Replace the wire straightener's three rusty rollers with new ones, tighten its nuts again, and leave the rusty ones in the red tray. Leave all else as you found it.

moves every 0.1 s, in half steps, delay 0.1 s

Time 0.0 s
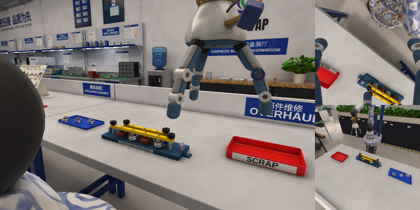C513 R521514329500600500407500537142t500418647i571541647m429541647e466423277

hold
R500494500
R500482500e500482500
R500466500e500464500
R500454500e500456500
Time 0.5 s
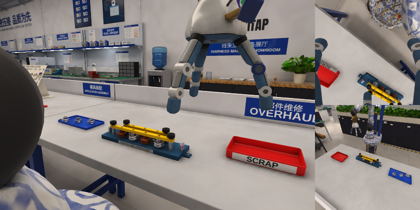C513 R521511329500600500407500537142t500418647i571541647m429541647e466421277

R500448500e499458498
R500452500e499458498
R500456500e500458500
R500458500e501458502
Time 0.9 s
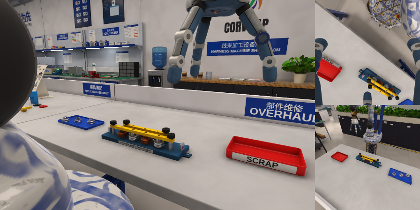C513 R521500329500600500407500537142t500418647i571541647m429541647e465412276

R500468500e502458504
R500482500e504468505
hold
R500500500
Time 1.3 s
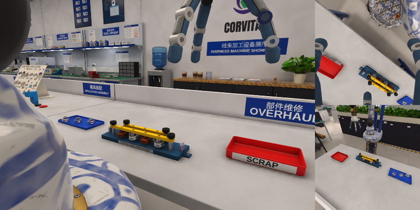C513 R521494329500600500407500537142t500418647i571541647m429541647e466403277

hold
hold
hold
B503504498
B509512494
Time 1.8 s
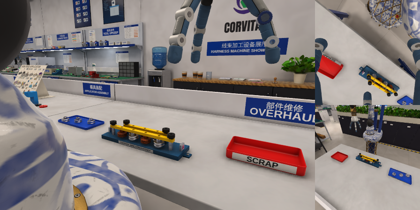C513 R521494329500600500407500537142t500418647i571541647m429541647e466403277

B517522489
B525531485
B531539481
B536545478
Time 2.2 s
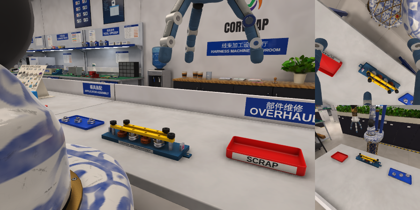C513 R518494336500600500408500539142t500418647i571541647m429541647e461403286

B538548477
B539549476
B537546477
B534542480
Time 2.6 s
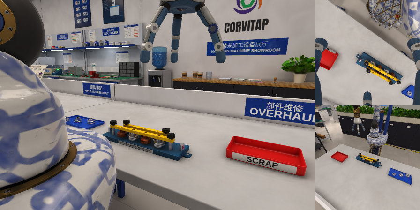C513 R510494355500600500411500546142t500418647i571541647m429541647e450403309

B528536483
B521527487
B513517491
B506507496
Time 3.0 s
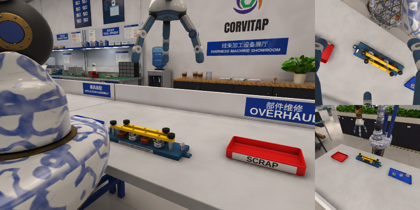C513 R505494371500600500414500550142t500418647i571541647m429541647e442403327

hold
hold
hold
hold
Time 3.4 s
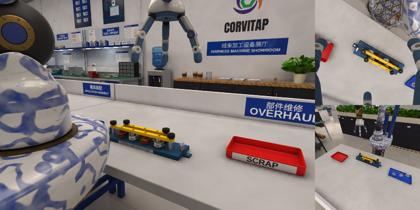C513 R505494372500600500414500551142t500418647i571541647m429541647e442403329

hold
hold
R501504502500532500500t500505500i495497500m505497500
R500508504500564500500t500511500i491495500m509495500
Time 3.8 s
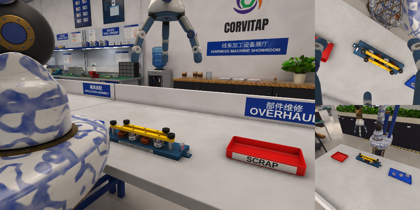C513 R505494372500600500415500553142t500418647i571541647m429541647e441403329

R500510504500576500500t500512500i490494500m510494500
R502510506500578500500t500510500i491495500m509495500
R503514508500578500500t500507500i491495500m509495500
R503516508500578500500t500505500i491495500m509495500
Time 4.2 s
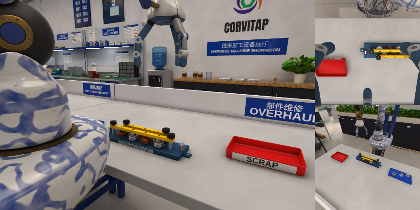C513 R505497373500600500458500591120t500432647i559534647m441534647e443403331

R503518508500578500500t500505500i491495500m509495500
R504520510502578499500t500506500i491495500m509495500
R503522512502576499500t500507500i491494500m509495500
R504526514500578500500t500508500i491494500m509494500
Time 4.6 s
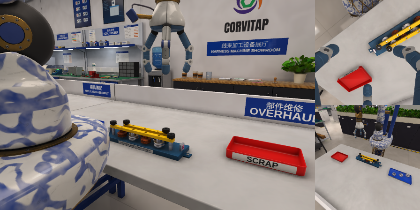C513 R506501375500600500515500599099t500439647i548528647m452528647e445403333

R504528514500578500500t500508500i490494500m510494500
R504528514500578500500t500508500i490494500m510494500
R504530514500578500500t500508500i489494500m511494500
R504532514502578499500t500508500i489494500m511494500
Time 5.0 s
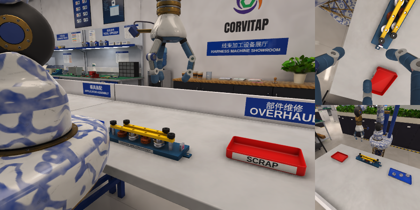C513 R506507378500600499568501574075t500449647i537521647m463521647e449404336

R505532516502578499500t500511500i489494500m511494500
R505532516502578499500t500512499i490494499m510494499
R505532516500578500500t500512499i495497499m505497499
R505530516500578500500t500513500i496498500m504498500
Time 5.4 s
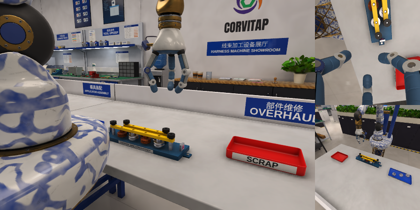C513 R508515382500600500597500524048t500462647i525514647m475514647e455405340

R505530516502578499500t500506500i499500500m501500500
R504532514502578499500t500510496i484491493m516491493
R504532514502576499500t500502500i499499500m501499500
R505532516500578500500t500507498i492495497m508495497
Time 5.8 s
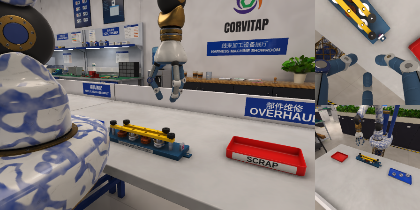C513 R508522385500600500594500466028t500473645i517510644m483510644e460406345

R504530517500578500500t500519492i481489488m519489488
R504530514502576499500t500500501i505503502m495503502
R503528512502578499500
R502526511500578500500
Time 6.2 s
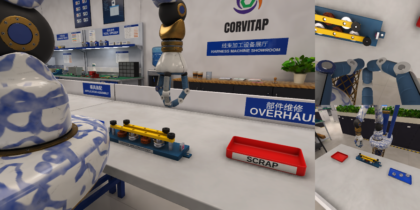C513 R509529388500600500560500420012t500482643i511506642m489506642e464408351

R502524511500578500500
R504522510499578498500
R503520508499578498500e507508519
R503518508502578499500
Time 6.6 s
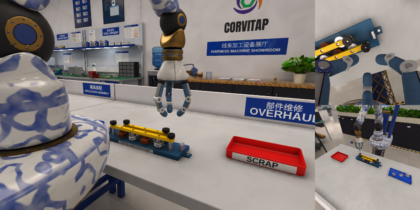C513 R510534390500600499505499400035t500474646i522512647m478513647e466411357

R502514503502578499500
R500512504500578500500
R499512503500576500500
R501510502500572500500
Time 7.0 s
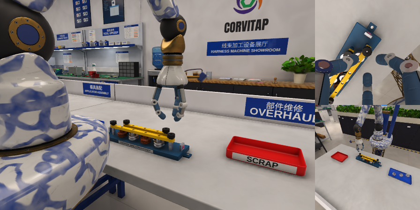C513 R510537392499600500449500414035t500474646i522513647m478513647e467413361

R500504500500546500500
R500500500
hold
hold
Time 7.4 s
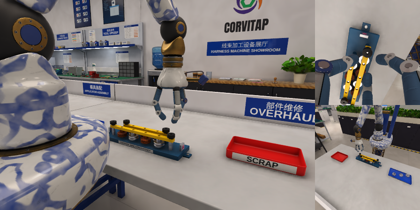C513 R510538392499600500427500431035t500474646i522513647m478513647e466413363

R500518500e500508519
R500536500e505518535
R500548500e510522538
R500550500e516524537
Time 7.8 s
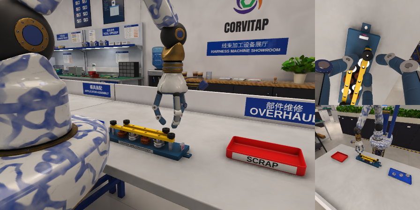C513 R510543392499600500427499431035t500474646i522513647m478513647e467415367

R500542500501500497500
R500530500
R499516498
hold
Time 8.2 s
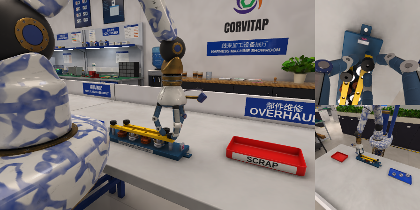C513 R510552392500600500427500431035t500474646i522513647m478513647e470420373

hold
hold
R500500500500498500500t500504500i496498500m504498500
R500500500500496500500
Rt500504500i496498500m504497500
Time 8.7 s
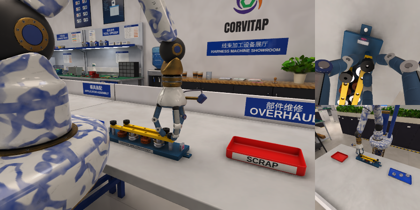C513 R510552392500600500428500431034t500475646i522512647m478512647e471420374

R500500500501502502500t500504500i495497500m504497500
R500500500501502502500t500504500m504497500
R500500500500498500500t500504500i495497500m505498500
R500500500500494500500t500504500i500500499m501500499
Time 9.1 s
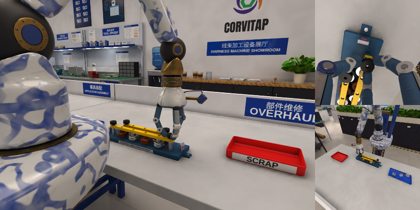C513 R510552392500600501428500430023t500480646i517510647m483510647e471420373

R500500500500486500500t500503499i494496497m506497497
R500500500500446500500t500511495i484491491m516491491
R500500500500404500500t500517490i476486485m524486485
R500500500500386500500t500519489i475485483m526486483
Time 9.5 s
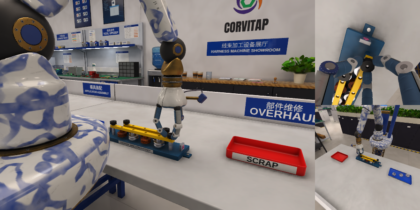C513 R510552392500600500443500418020t500482646i516509647m484509647e472420372

R500498500500382500500
R498498501500382500500i476487484
R499498498500384500500
R499498498500380500500m526487483
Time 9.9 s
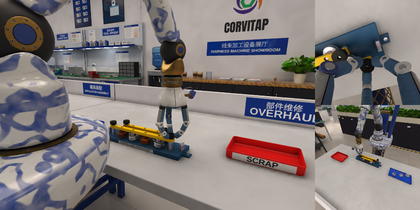C513 R510552392500600500526500403018t500483646i514508646m484508646e477419367

R499498498500380500500e526500469
R499498498500382500500
R501498497500384500500
R501498497498384501500
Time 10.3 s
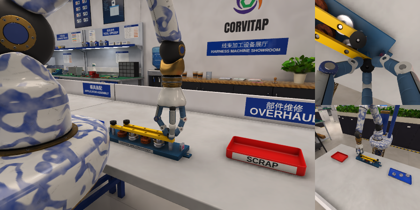C513 R510552392500600500592500461018t500483646i514508646m484508646e482419361

R501498497498382501500
R502498499500382500500e526506467
R502498499500382500500
R502498499500384500500
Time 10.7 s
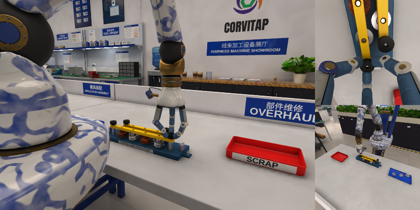C513 R510552392500600500588500547018t500483646i514508646m484508646e487420355

R502498499500380500500
R502498499498380501500
R503498501498382501500
R503498501500382500500e532514465
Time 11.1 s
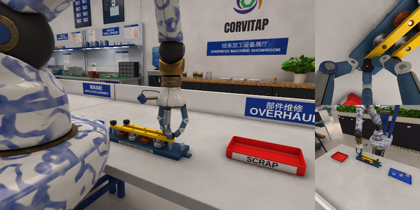C513 R510552392500600500520500598018t500483645i515508646m484508646e492422349

R503498501500382500500
R503500501500382500500
R501498502500382500500
R501498502500382500500
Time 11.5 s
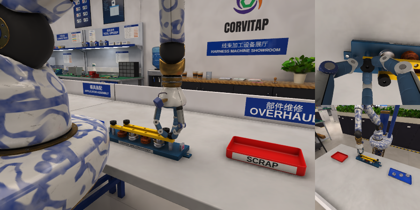C513 R510552391500600500436500577018t500483645i515508646m484508646e499425342

R501500502500382500500e530526465
R501498502500382500500
R499498503500382500500
R499500503500382500500
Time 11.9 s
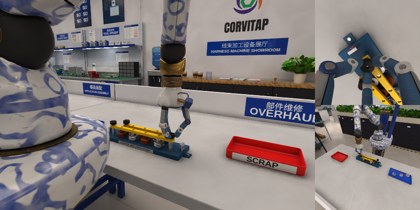C513 R511551391500600500400500499018t500483645i515508646m484509646e505430335

R498500501500380500500e527532468
R498498501500380500500i475488485
R498498501500390500500
R498500501500432500500
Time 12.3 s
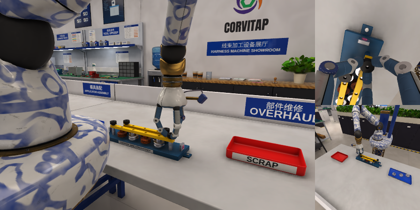C513 R511551392501600500438501421018t500483645i514508646m484508646e510436329

R498500501500474500500
hold
hold
R497498499500504500500t500513494i481491489m520490489
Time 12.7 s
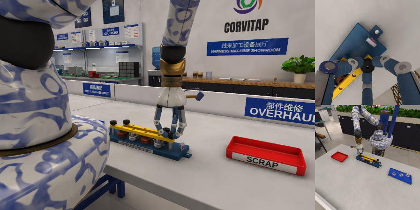C513 R511551392501600500466500406018t500483645i514509646m484508646e511439327

R497498499500508500500t500505498i493497497m507496497
R498498501500510500500t500499500i500501500m499500500
R498498501500518500500i501501500m499500500
R498500501500556500500t500498500i501501500m498501500e493490507
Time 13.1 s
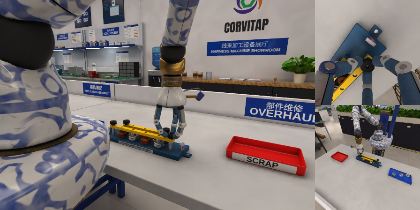C513 R511551392501600500461500408021t500482646i516509647m483509647e511438327

R499500498500596500500t500498499i501501499
R500500500500614500500t500497499i501501499m498501499
R500500500500620500500t500498500
R500498500500620500500t500499500
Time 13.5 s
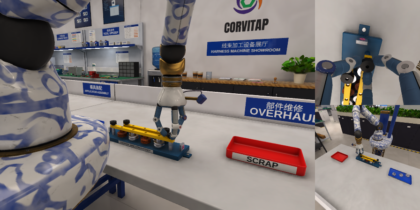C513 R511551392501600500416501446025t500479645i518510646m482510646e508434331

R500498500500620500500t500501500m499500500e477474527
R500500500502618499500t500500501i501501500
R500500500500616500500t500499501m499501501
R500498500500616500500t500498501i502501501
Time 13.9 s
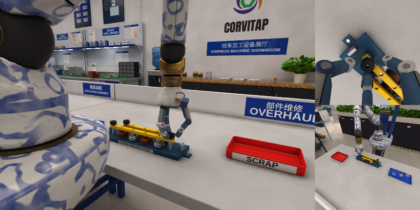C513 R511551392501600500405501533027t500479645i519511646m480511646e502428338

R500498500500618500500
R500500500500618500500
R500500500500620500500t500499500e477486527
R500498500502618499500
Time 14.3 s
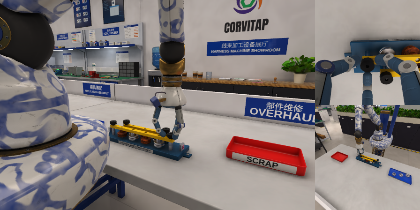C513 R510551392500600500465500594030t500477646i520512647m480512647e496423345

R501500497500618500500
R500500500500618500500
R500500500500618500500
R500498500502618499500
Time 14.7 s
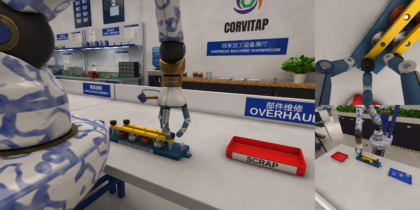C513 R510552392500600500551500586031t500477646i520512647m480512647e490421351

R500498500502618499500
R500500500500616500500e481496522
R500500500500618500500
R502500499500618500500
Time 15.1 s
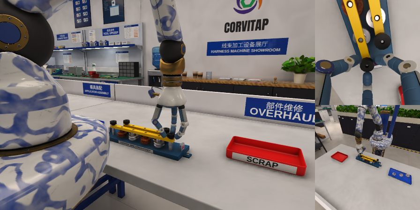C513 R510551392500600500599500515031t500477646i520512647m480512647e485419357

R500498500500618500500
R500500500502616499500
R499500498502616499500
R499500498500618500500
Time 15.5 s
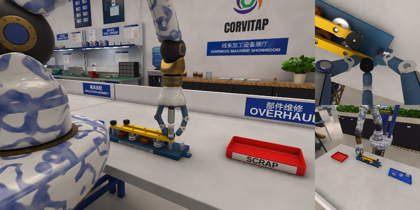C513 R510552392500600500574500432031t500477646i520512647m480512647e480419363

R500498500500618500500e480500525
R501500502500616500500
R500500500500616500500
R500500500500618500500
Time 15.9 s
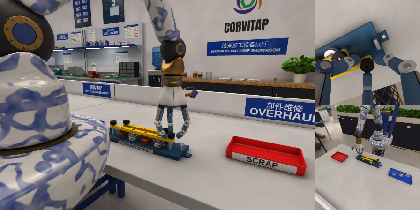C513 R510552392500600500494500400031t500477646i520512647m480512647e476419368

R499500498500608500500
R500500500500568500500
R500500500499524498500
hold
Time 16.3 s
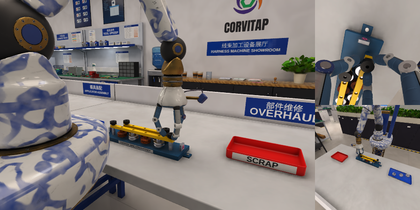C513 R510552392499600501429500430031t500477646i520512647m480512647e471420374

hold
R498500501500500500500t500502501i497498500m503498500
R498500501501502502500t500504501i495497500m505497500
Rt500505500i495497500
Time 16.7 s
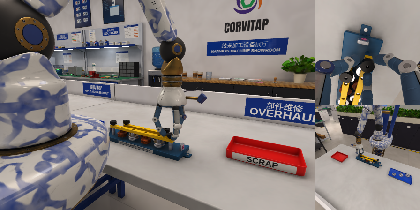C513 R510552392500600500427500432030t500477647i520511647m480512647e470420374

R500500500500496500500t500506500i495497500m505497500
R500500500500494500500t500506499m501500499
R500500500500486500500t500504498i494497497m505497497
R500500500500446500500t500509495i486492492m513493493e514496481
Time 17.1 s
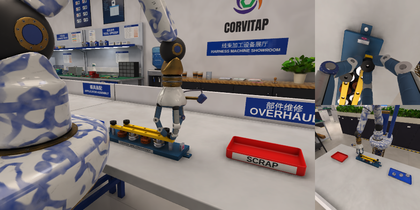C513 R510552392500600501428500431022t500482648i517509648m483509647e471420374

R499500498500404500500t500514493i481488488m520489489
R500498500500384500500t500512494i484490490m517492491
R500498500500382500500t500513493i483489489m519492490
R500498500500382500500t500515492i481488488m520492489
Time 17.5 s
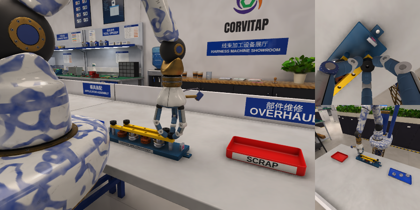C513 R510552392500600500480500402019t500482646i515509647m484507646e475419369

R500498500500382500500i480487487m521491488
R500498500500382500500
R500498500500382500500e526498467
R500498500500380500500
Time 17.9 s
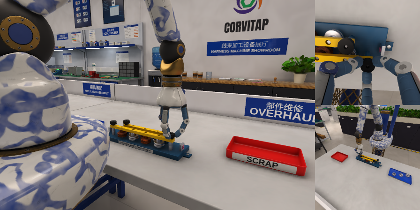C513 R510552392500600500564500423019t500483646i515509647m484508646e479419364

R502498499500380500500
R500498500500382500500
R500498500499382503500
R500498500499382503500
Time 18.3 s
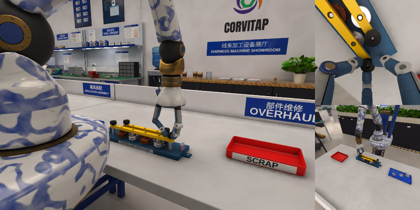C513 R510552392501600500600499502019t500483646i515509647m484508646e484419358

R500498500500382500500m521492489
R500498500500382500500
R500498500500380500500e528510466
R500498500500380500500
